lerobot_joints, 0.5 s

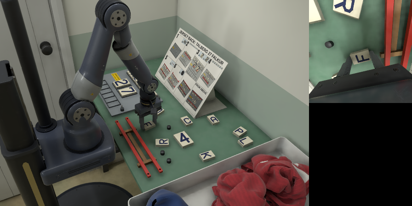R joints -1 33 120 0 27 85, 357 9 21, 0 0 -100, -99 -11 0, 56. Torso joints 480. Base. Camera -82 -910 925, 36 70 -61, 89 -46 0
{"j1.pos": -1.5, "j2.pos": 32.8, "j3.pos": 120.4, "j4.pos": 0.4, "j5.pos": 26.7, "j6.pos": 84.6, "grip.pos": 51, "t1.pos": 480.0, "forward.pos": 0.0, "left.pos": 0.0, "turn_left.pos": 0.0}

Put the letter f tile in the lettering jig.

{"j1.pos": -1.8, "j2.pos": 30.1, "j3.pos": 120.4, "j4.pos": 0.1, "j5.pos": 29.3, "j6.pos": 85.1, "grip.pos": 41, "t1.pos": 480.0, "forward.pos": 0.0, "left.pos": 0.0, "turn_left.pos": 0.0}
